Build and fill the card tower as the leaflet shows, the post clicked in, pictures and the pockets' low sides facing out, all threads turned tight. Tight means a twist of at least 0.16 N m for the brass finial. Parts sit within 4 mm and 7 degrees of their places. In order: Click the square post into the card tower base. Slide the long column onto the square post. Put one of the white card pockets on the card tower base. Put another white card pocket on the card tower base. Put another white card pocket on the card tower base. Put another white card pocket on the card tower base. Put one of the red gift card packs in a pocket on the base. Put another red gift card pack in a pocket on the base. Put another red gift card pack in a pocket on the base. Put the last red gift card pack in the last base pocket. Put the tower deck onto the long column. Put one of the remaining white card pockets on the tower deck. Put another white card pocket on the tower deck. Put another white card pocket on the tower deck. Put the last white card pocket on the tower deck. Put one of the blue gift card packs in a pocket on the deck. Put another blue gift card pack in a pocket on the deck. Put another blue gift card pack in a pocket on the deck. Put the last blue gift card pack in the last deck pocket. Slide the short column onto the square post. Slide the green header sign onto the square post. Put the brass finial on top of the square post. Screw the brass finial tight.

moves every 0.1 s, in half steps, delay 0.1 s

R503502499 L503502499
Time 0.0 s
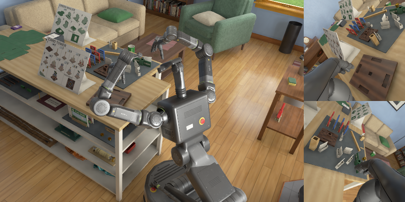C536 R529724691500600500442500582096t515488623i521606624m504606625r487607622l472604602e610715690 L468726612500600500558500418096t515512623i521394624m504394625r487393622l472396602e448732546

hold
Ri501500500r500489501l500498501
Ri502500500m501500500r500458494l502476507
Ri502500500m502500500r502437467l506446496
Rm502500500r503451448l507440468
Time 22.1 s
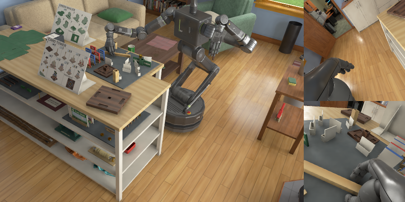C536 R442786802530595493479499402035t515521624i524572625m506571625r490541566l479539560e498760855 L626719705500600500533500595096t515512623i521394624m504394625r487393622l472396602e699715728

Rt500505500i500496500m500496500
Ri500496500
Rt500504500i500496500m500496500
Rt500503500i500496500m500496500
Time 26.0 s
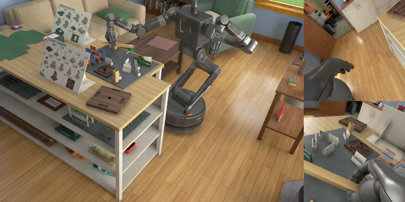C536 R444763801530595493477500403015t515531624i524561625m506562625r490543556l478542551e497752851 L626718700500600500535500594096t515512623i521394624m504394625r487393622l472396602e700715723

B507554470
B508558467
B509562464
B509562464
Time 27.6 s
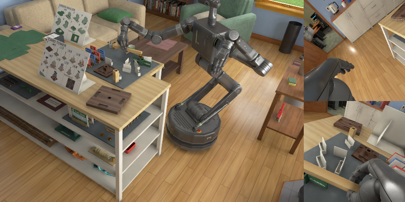C536 R469763782527595486455500411015t515531624i524561625m506562625r490543556l478542551e532752819 L622719640500600500556500583096t515512623i521394624m504394625r487393622l472396602e699715646

B520555487
B522559485
B523563484
B524565484
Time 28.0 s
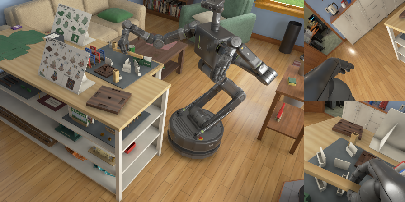C536 R472763764527595485451500413015t515531624i524561625m506562625r490543556l478542551e536752800 L619719616500600500559500581096t515512623i521394624m504394625r487393622l472396602e697715621

B525566484
B525566484
B524564484
B522560485
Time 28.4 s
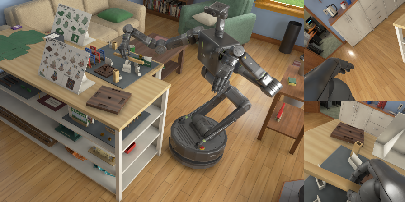C536 R474763742526595484447500415015t515531624i524561625m506562625r490543556l478542551e540752775 L615719588500600500563500578096t515512623i521394624m504394625r487393622l472396602e692715589

B520554486
B518548488
B515541490
B511532493
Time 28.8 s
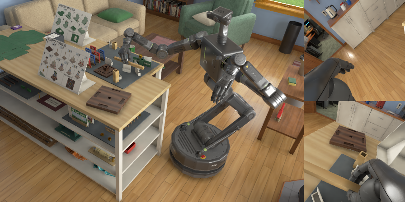C536 R476763725526595483444500417015t515531624i524561625m506562625r490543556l478542551e543752755 L610719565500600500566500575096t515512623i521394624m504394625r487393622l472396602e687715563

B508522495
B505512497
hold
hold
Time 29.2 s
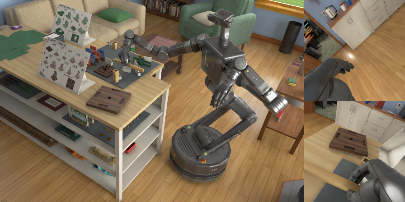C536 R476763718525595483443500418015t515531624i524561625m506562625r490543556l478542551e544752745 L608719557500600501567500574096t515512623i521394624m504394625r487393622l472396602e685715551

hold
hold
hold
Rt500512497m500494497
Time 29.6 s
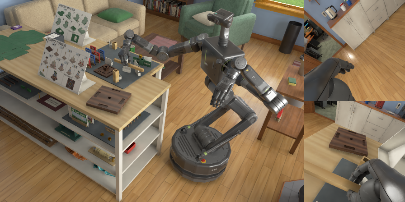C536 R476763719525595483443500418015t515531624i524561625m506562625r490543556l478542551e543752745 L608719558500600500567500574096t515512623i521394624m504394625r487393622l472396602e685715551

hold
hold
R500494491502500505500
R499486482506498511500
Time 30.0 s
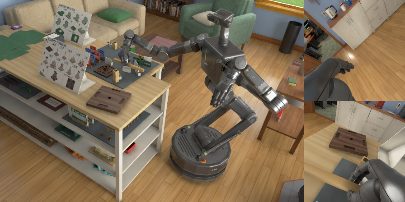C536 R476763719525595483443500418015t514531624i523561625m507561625r490543556l478542551e544752745 L608719558500600500567500574096t515512623i521394624m504394625r487393622l472396602e685715551

R497474468509496519500
R497466459512496526500
R495458449514494531500
R495456445515494533500
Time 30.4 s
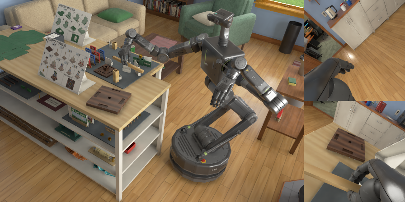C536 R475758712512599490445498417015t514531624i523561625m507561625r490543556l478542551e544753743 L608719558500600500567500574096t515512623i521394624m504394625r487393622l472396602e685715551

R495454443515494535500
R495456443515496535500t502513496
R495458443515496535500
R495462443513496534500
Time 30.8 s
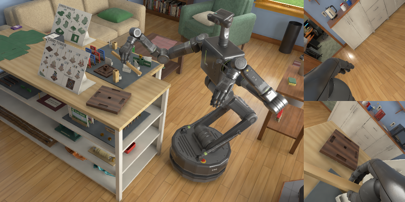C536 R473749701488599500449494414015t514531624i523561625m507561625r490543556l478542551e543753738 L608719558500600500567500574096t515512623i521394624m504394625r487393622l472396602e685715551

R495466443512496536500
R495470443512496536500
R495474445512496536500
R495476445512498536500
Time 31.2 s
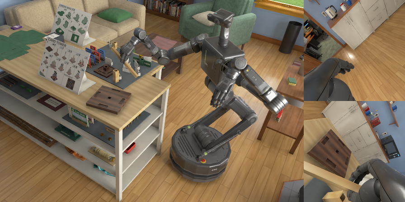C536 R471741690464593508453490412015t515531624i523561625m507561625r490543556l478542551e543754734 L608719558500600500567500574096t515512623i521394624m504394625r487393622l472396602e685715551

R495480445512498536500
R495484445512498536500
R494490447510498535500
R492492446510498535500
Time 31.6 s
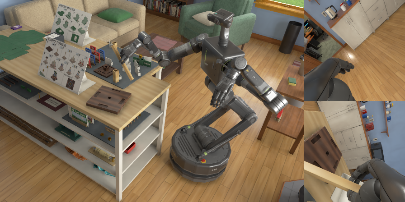C536 R469737679442580515458486411015t515531624i523561625m507561625r490543556l478542551e544755730 L608719557500600500567500574096t515512623i521394624m504394625r487393622l472396602e685715551

R492496446510500535500
R495500445509500537500
R495508445509500537500
R493512448509500537500
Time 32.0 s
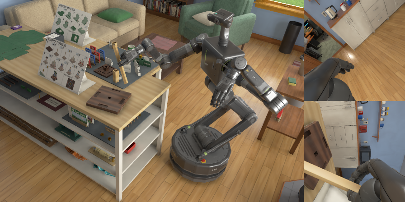C536 R467735668424562520462482409015t515531624i523561625m507561625r490543556l478542551e546758727 L608719557500600500567500574096t515512623i521394624m504394625r487393622l472396602e685715551

R491518447507500536500e511516496
R491522447506500536500e510514498
R491524447507502536500e509512495
R492526446507502536500e510512487
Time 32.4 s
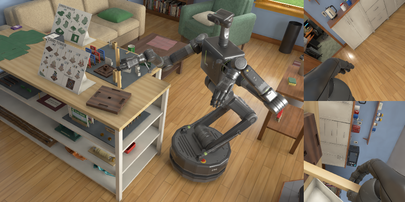C536 R464737657412541523466478409015t515531624i523561625m507561625r490543556l478542551e549762725 L608719557500600500567500574096t515512623i521394624m504394625r487393622l472396602e685715551

R491528447506502536500e514514478
R490528449506502536500
R493528453505502533500
R494530460505502528500
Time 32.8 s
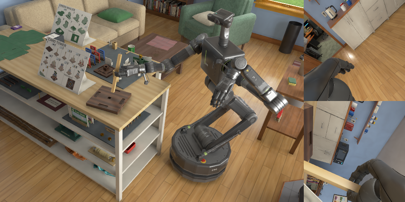C536 R462742647405517526470474408015t515531624i523561625m507561625r490543556l478542551e552765720 L608719557500600500567500574096t515512623i521394624m504394625r487393622l472396602e685715551

R495530472503502521500
R497528483502500514500
R499518493
hold
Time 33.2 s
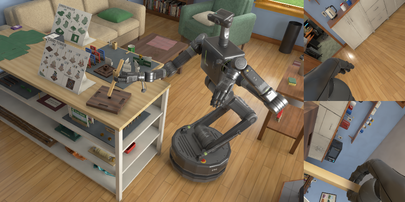C536 R462747641404504527473473408015t515531624i523561625m507561625r490543556l478542551e556769714 L608719557500600500567500574096t515512623i521394624m504394625r487393622l472396602e685715551

R499500502
hold
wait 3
R500502504
hold
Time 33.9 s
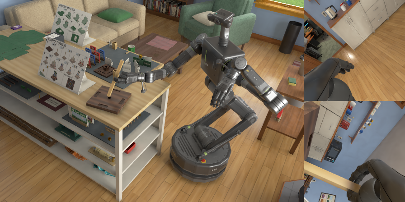C536 R462747641404504527473472408015t515531624i523561625m507561625r490543556l478542551e556769714 L608719557500600500567500574096t515512623i521394624m504394625r487393622l472396602e685715551

R500502504
hold
hold
R502516501
R502528501502502501500
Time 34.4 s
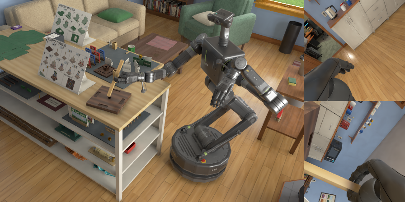C536 R462747641404504527473472408015t515531624i523561625m507561625r490543556l478542551e556769714 L608719557500600500567500574096t515512623i521394624m504394625r487393622l472396602e685715551

R502530501
R502518501
R501510503
R503506503
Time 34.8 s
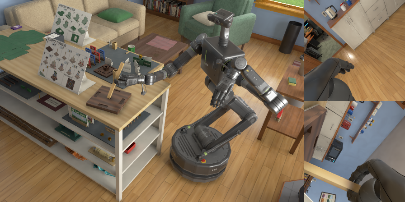C536 R462751641404503528473473408015t515531624i523561625m507561625r490543556l478542551e558771714 L608719557500600500567500574096t515512623i521394624m504394625r487393622l472396602e685715551

R506502505
R510502507
R510502507
R506502505502500496500
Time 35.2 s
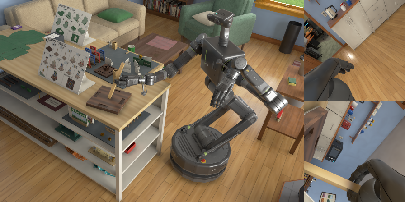C536 R463752641404503528473473408015t515531624i523561625m507561625r490543556l478542551e559771714 L608719557500600500567500574096t515512623i521394624m504394625r487393622l472396602e685715551

R498498499504500491500m499495498
R489494495506502483500
R482492492507504479500
R478492490507504479500
